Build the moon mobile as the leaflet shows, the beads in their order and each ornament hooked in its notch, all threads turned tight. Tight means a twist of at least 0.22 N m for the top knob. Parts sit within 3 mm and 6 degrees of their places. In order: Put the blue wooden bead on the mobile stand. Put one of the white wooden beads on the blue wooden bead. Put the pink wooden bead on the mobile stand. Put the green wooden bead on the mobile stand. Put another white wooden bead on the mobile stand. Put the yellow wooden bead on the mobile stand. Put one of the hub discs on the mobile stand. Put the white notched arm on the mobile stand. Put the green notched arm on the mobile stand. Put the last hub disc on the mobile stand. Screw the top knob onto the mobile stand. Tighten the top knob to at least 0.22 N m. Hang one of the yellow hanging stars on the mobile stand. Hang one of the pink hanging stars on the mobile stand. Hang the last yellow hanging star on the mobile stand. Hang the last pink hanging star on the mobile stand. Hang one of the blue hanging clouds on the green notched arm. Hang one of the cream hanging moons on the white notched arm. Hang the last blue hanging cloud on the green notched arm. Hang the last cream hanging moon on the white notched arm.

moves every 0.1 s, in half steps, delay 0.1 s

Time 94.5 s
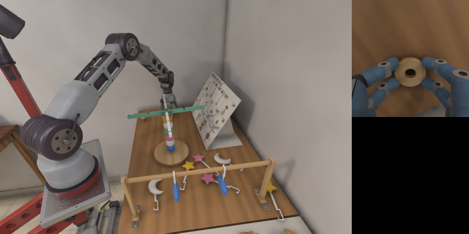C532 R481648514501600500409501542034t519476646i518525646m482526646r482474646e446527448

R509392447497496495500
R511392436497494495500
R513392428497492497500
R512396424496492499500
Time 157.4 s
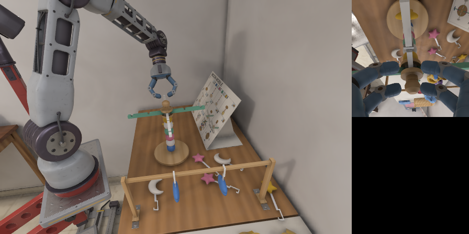C532 R483583434508586450600496509029t519478630i518522630m482522631r482478630e429480401

B491477523
B486465536
B481455547
R498498500502500500500 B476448555
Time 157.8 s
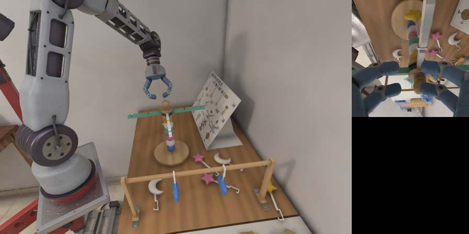C532 R476583434512586451599496516029t519478630i518522630m482522631r482478630e426480398

B471444559
B467443562
B465444562
B465449559
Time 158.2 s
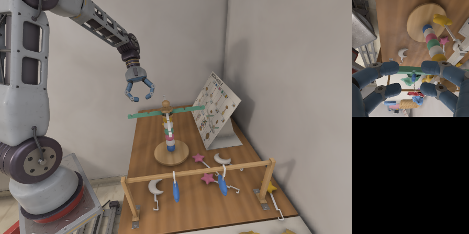C532 R456583430520587454594496533029t519478630i518522630m482522631r482478630e414480386

B467456553
B471465544
B477474534
B485484522
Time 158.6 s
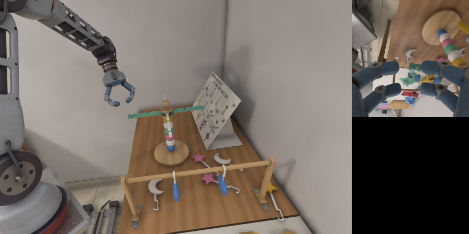C532 R438583424527587458588495546029t519478630i518522630m482522631r482478630e401480373

B493494509
hold
hold
hold
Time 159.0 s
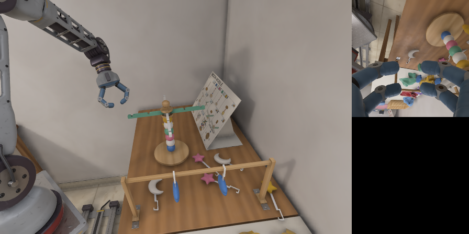C532 R434583422528587458587496549029t519478630i518522630m482522631r482478630e398480370

hold
hold
R516496490500502500500t500497500i500503500m500503500r500496500
R538492477502506500500t500493500i500507500m500507500r500493500
R569488459504514499500t500491501i500509500m500509500r500491500
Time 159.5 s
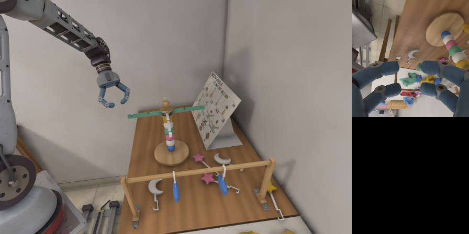C532 R435582422527587458587496548030t519477630i518523630m482523631r482478630e398479370

R593482447506522499500
R610480440509530496500t500497500
R617480436509534494500
R621482437509538494500
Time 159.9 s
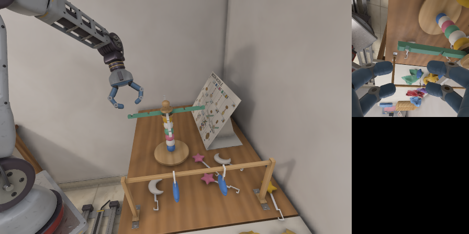C532 R452579412522588458594493534047t519469631i518531631m482531631r482469630e405478363

R625488443509542496500
R628500450510546500500
R630514458511546504500
R628534468510546510500
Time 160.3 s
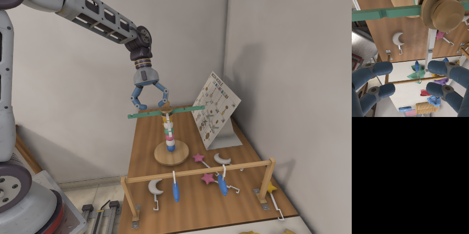C532 R478577400511591460599490504047t519469631i518532630m482531631r482469630e417479360

R622552478509544512500
R613576482505538515500
R598590479503532516500
R580606471501526514500
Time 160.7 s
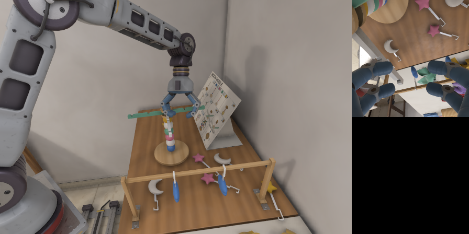C532 R503587395490593465596500472047t519469631i518532630m482531631r482469630e440492364

R559614463499522513500
R543620454493518508500
R531622446491518504500
R518622443486522503500
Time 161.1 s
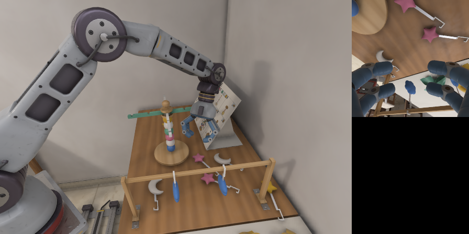C532 R516610387475591467590508456047t519469631i518532630m482531631r482469630e459509366

R513622446484530503500
R509610455480538504500
R507594464479544507500
R503568477481538506500
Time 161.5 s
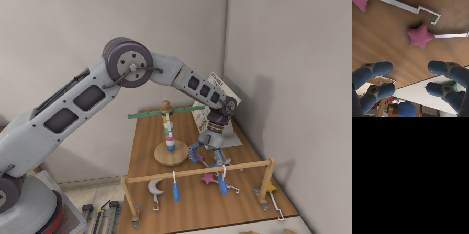C532 R519635376465586463578505437047t519469631i518532630m482531631r482469630e472526366

R501540487486526503500
R500516498494514501500
R500506500
hold
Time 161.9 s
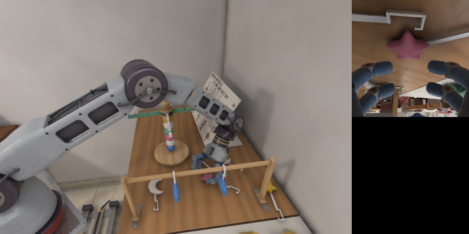C532 R519645373454581463563500423047t519469631i518532630m482531631r482469630e478538365

hold
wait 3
R502500502
hold
hold
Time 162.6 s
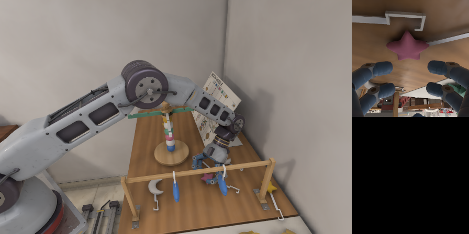C532 R519645373454581463563500422047t519469631i518532630m482531631r482469630e478538365

hold
R498506500500498500500
R498512500
R498522500500498500500
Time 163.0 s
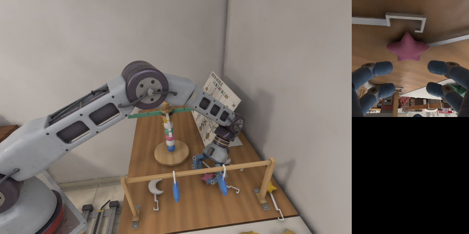C532 R519646373454581463564500423047t519469631i518532630m482531631r482469630e479539365

R498528500500498498500i500498500m500498500r500502500
R498526502t500504500i500495500m500495500r500505500
R500518502500498500500t500507500i500492500m500491500r500508500
R500510500t500510500i500489500m500489500r500511500
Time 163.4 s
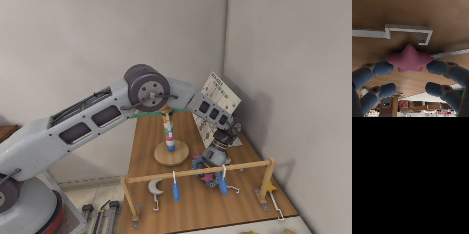C532 R519650373455581462564500424043t519471631i518529631m482529631r482471630e479541366

Rt500510500i500495500m500495500r500505500
Rt500497500i500501500m500495500r500505500
Rt500497499i500497498m500499499r500501499
Rt500499498i500492497m500496498r500504498
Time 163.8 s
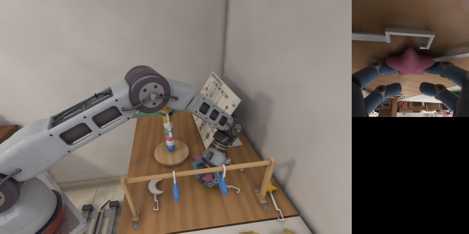C532 R519651373455581462565500424034t519475631i518526631m482521631r482479630e479542366

Rt500506497i500488496m500492496r500508496
Ri500491498m500493498r500507498
Rt500505499i500495499m500497500r500502500
Rt500503500i500496500m500501502
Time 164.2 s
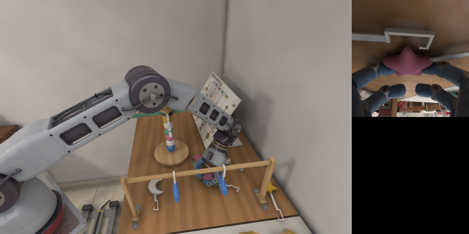C532 R519651373455581462565500424031t519475630i518521630m482514628r482486628e479542366

R498500498500496500500i500496499m500502501
R496500499500488500500
R491500498500478500500i500495498r500499501
R487500497500470500500
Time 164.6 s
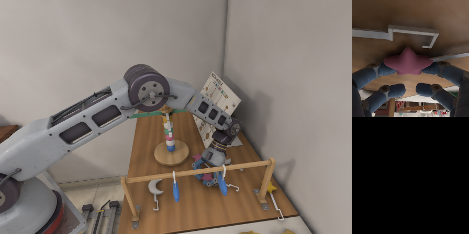C532 R518651373458581460569500428031t519475631i518522631m482515629r482485628e479542367

R487500497498466500500
R487500497498466500500
R491500496500474500500
R493500497500482500500i500496499
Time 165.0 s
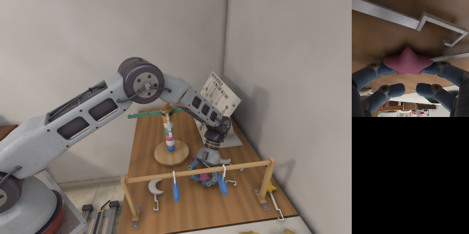C532 R516651372468581450584500446031t519475631i518522631m482516629r482484629e475537370

Rt500501500i500499500
Rt500499500i500501500
Rm500501500r500499500
Rt500499500i500501500m500502500r500498500
Rt500499500i500501500
Rt500497500i500503500m500504500r500496500
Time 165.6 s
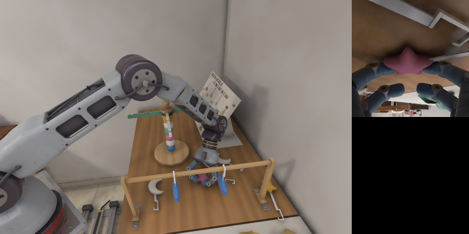C532 R516651372471581449587500450034t519473631i518523631m482517629r482483629e474535371

Rt500493501i500506500m500509501r500491501
Rt500493500i500509500m500513501r500487501
Rt500496500i500506499m500511501
hold
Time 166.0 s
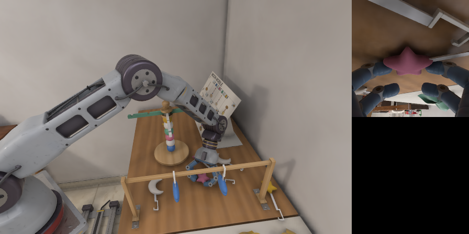C532 R516651372471581449587500450047t519467631i518530631m482526630r482473630e474536371

Rt500501499
Rt500502499
hold
Rt500501500
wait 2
R500490500
R502478500502500498500
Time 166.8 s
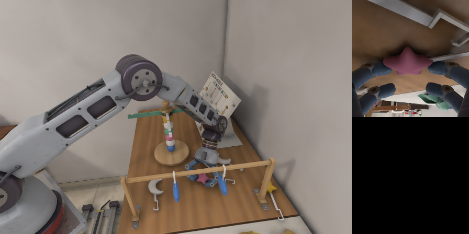C532 R516651372471581449587500450048t519468630i518532630m482531630r482469630e474536371

R513460501502508491500
R527452502505520485500t500501500i500499500m500499500r500501500
R552456505509534478500t500504500i500495500m500495500r500505500
R573472505514546470500t500508500
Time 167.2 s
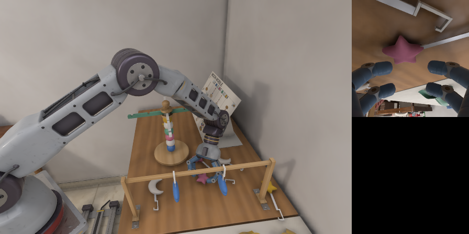C532 R520643372473584454581495442047t519469630i518531630m482530630r482469630e473529367

R582488501515556464500t500506500i500495500m500495500r500505500
R577500496517560464500t500504500i500495500m500496500r500505500
R570506493517560464500t500502500i500495500m500496500
R563506489516560462500
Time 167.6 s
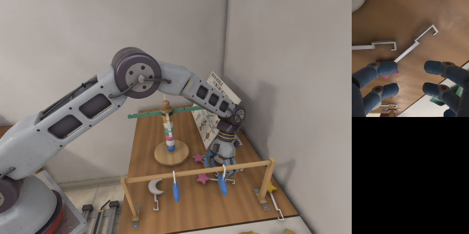C532 R536641373480594473550486414034t519476630i518525630m482525630r482476630e476529359

R557508488516558460500t500502500
R553512489516558460500t500501499i500495498m500495498r500506498
R547520490517556464500t500499500i500499500m500499500r500501500
R539526490518552468500t500500499i500499500m500499500r500501500
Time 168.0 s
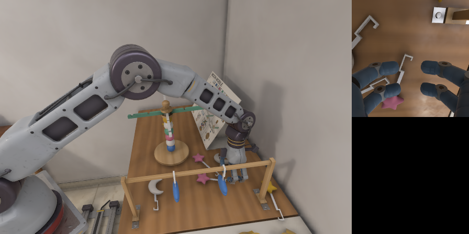C532 R547643371496599487511488401028t519477630i518522630m482522630r482478630e477526355

R525530493515540474500t500501500i500502501m500502501r500498501
R513524495511526483500t500501501
R506514499504512491500t500501501m500501501r500499501
R502506500
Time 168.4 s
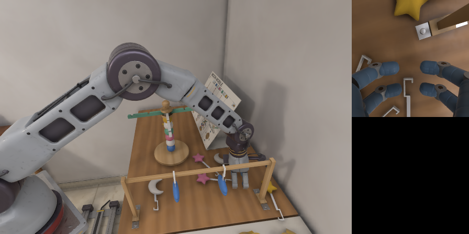C532 R553648370512599496480499402028t519478630i518522630m482521630r482479630e477525351

hold
hold
R500504502502500500500
R500510502
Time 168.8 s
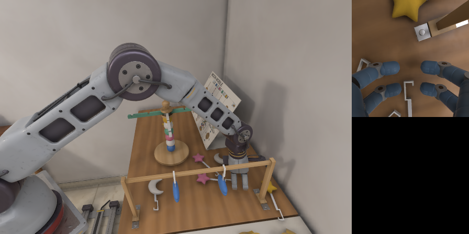C532 R554649370514599496478499402028t519478631i518522630m482522631r482478631e477525351

R500518502502498500500
R501522504t500502500i500499500m500498500r500502500
R500520502t500505500i500495500m500495500r500505500
R500514502t500505500m500495500r500505500
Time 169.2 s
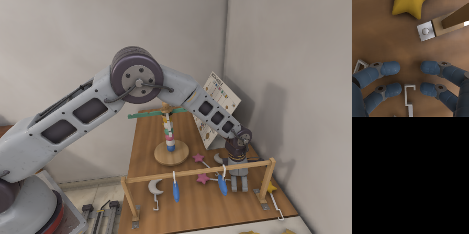C532 R554653371514599498479501402027t519479631i518522630m482521631r482479631e478527352

R500508500m500495500r500505500
Rt500502500i500495500m500495500r500505500
Rt500502500m500495500r500505500
Rt500503500i500496500m500500501r500501500
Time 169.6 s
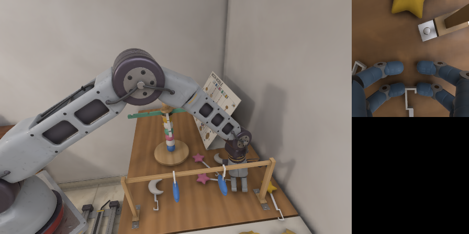C532 R554654371514599498479501402016t519484631i518516630m482516631r482484631e479528352

Rt500504500i500495501m500501500
Rt500504500
Rt500504500i500495500
Rt500504500i500494500
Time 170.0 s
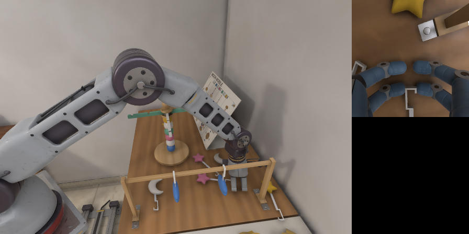C532 R554654371514599498479501402006t519489631i518510631m482516631r482485631e479528352

Rt500504500i500494500
Rt500504500i500495500
Rt500503500
Rt500504500
Rt500499499i500498498m500499499r500502499
